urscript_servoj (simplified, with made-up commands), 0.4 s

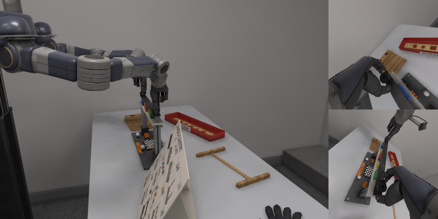R joints 34 82 -90 71 108 -61 -48, 559 -86 1019, 0 0 -100, 23 97 0, 44, tips 15 17 125, 24 77 126, 7 76 125, -10 40 66, -22 40 59. L joints 32 78 -85 78 44 -110 115, 560 262 1021, 0 0 -100, -23 -97 0, 44, tips 15 -17 124, 24 -76 125, 6 -76 125, -10 -41 66, -21 -39 60. Torso joints 659. Base. Camera 338 -1142 1340, 23 93 -29, 97 -24 -2
right: servoj([0.5980, 1.4295, -1.5623, 1.2350, 1.8900, -1.0577, -0.8348])
right: rq_move(137)
right: set_thumb([0.015, 0.017, 0.125])
right: set_index([0.024, 0.077, 0.126])
right: set_middle([0.007, 0.076, 0.125])
right: set_ring([-0.010, 0.040, 0.066])
right: set_little([-0.022, 0.040, 0.059])
left: servoj([0.5528, 1.3602, -1.4898, 1.3562, 0.7705, -1.9250, 2.0118])
left: rq_move(138)
left: set_thumb([0.015, -0.017, 0.124])
left: set_index([0.024, -0.076, 0.125])
left: set_middle([0.006, -0.076, 0.125])
left: set_ring([-0.010, -0.041, 0.066])
left: set_little([-0.021, -0.039, 0.060])
set_torso([0.659])
set_base([0.000, 0.000, 0.0000])

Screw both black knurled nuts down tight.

right: servoj([0.6056, 1.4332, -1.5674, 1.2497, 1.8773, -1.0411, -0.7943])
right: rq_move(179)
right: set_thumb([0.015, 0.026, 0.125])
right: set_index([0.024, 0.066, 0.126])
right: set_middle([0.007, 0.068, 0.125])
right: set_little([-0.022, 0.039, 0.059])
left: servoj([0.5667, 1.3607, -1.4965, 1.3774, 0.7656, -1.9076, 1.9828])
left: rq_move(172)
left: set_thumb([0.015, -0.024, 0.124])
left: set_index([0.024, -0.069, 0.125])
left: set_middle([0.007, -0.068, 0.125])
left: set_ring([-0.010, -0.041, 0.065])
set_base([0.000, 0.000, -0.0002])
